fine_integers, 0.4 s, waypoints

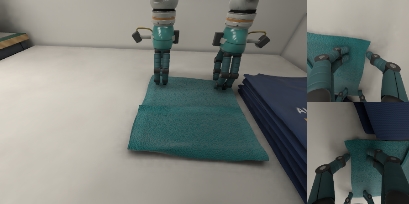R 578 -154 818, -4 1 -100, -100 0 4, 38, tips 0 -28 145, 12 27 146, -12 27 147. L 587 21 818, -4 -1 -100, 100 1 -4, 39, tips 0 28 145, 12 -28 146, -12 -27 146. Base. Head 6 40. Camera 191 9 1039, 76 8 -64, 10 -99 0
57793,-15398,81774,22081,-22071,-557,3794,0,-2802,14547,1151,2714,14639,-1152,2689,14657,58689,2149,81779,-21954,-22159,567,3893,0,2835,14549,1152,-2788,14624,-1151,-2747,14638,0,0,0,1006,7005

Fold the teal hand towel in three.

57906,-15488,81574,22089,-22099,-515,2425,0,-2009,14549,1152,2137,14636,-1151,1964,14651,58726,2182,81571,-21934,-22154,600,2591,0,2085,14550,1152,-2202,14618,-1151,-2044,14638,7,-1,0,1004,7004
